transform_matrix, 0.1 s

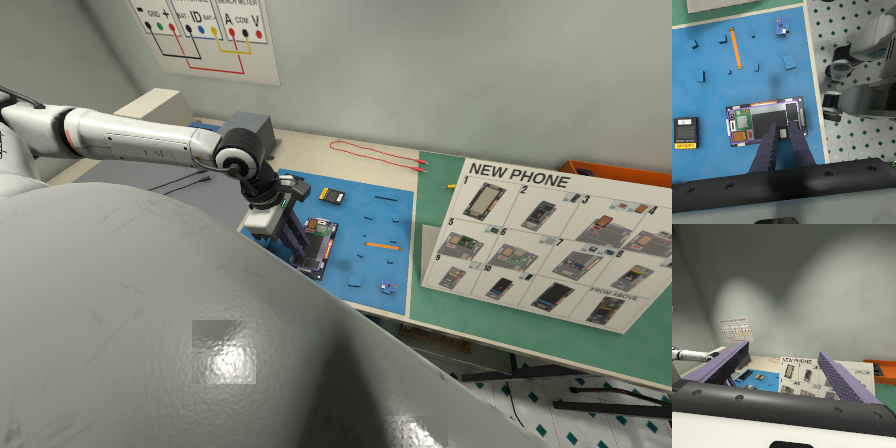R 314 -279 470, 69 72 -7, 67 -67 -31, 128. L 307 269 61, 9 -22 -97, -93 -36 -1, 21. Base. Head 35 53. Camera 130 42 523, 49 34 -80, 58 -82 0
right matrix: 0.273 0.673 0.687 0.314 -0.169 -0.670 0.723 -0.279 0.947 -0.313 -0.069 0.470; gripper: 0.128
left matrix: 0.344 -0.934 0.094 0.307 -0.907 -0.356 -0.223 0.269 0.242 -0.008 -0.970 0.061; gripper: 0.021
base: 0.000 0.000 0.000
head: 0.613 0.933

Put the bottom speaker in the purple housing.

left matrix: 0.347 -0.934 0.088 0.292 -0.906 -0.358 -0.227 0.258 0.244 -0.001 -0.970 0.051; gripper: 0.019
head: 0.611 0.932
